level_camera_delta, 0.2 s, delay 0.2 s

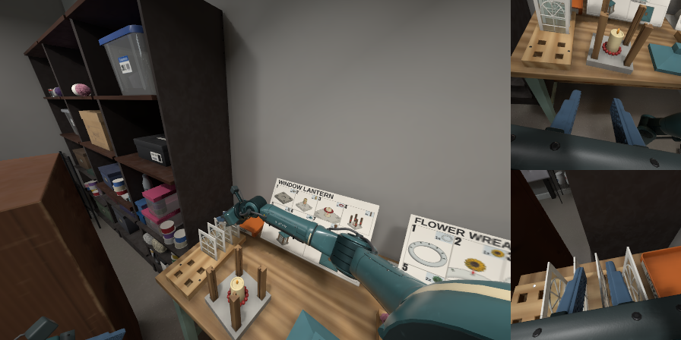R -138 461 586, -68 57 47, 55 -3 84, 28. L -283 480 183, 57 57 59, 72 1 -69, 42. Base. Head -26 23. Camera 629, 0 39 92, 100 0 0

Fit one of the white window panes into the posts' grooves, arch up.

R499505502500501500500 L500500500500500500500 B500500500
